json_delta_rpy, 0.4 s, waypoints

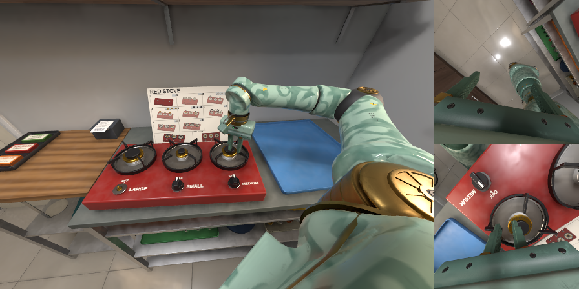R 406 -378 152, 1 1 -100, 91 42 1, 23. L 357 354 283, 0 0 -100, 0 -100 0, 110. Base. Head -41 40. Camera 133 -56 519, 58 -50 -64, -65 -76 0

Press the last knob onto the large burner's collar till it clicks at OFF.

{"right": {"position": {"x": -84.7, "y": -128.9, "z": -8.6}, "rotation": {"roll": -0.3, "pitch": 0.3, "yaw": -23.2}}, "left": {"position": {"x": 0.0, "y": 0.3, "z": -0.1}, "rotation": {"roll": 0.1, "pitch": 0.0, "yaw": 0.0}}, "base": {"forward": 0.1, "left": 0.1, "turn_left": 0.0}}
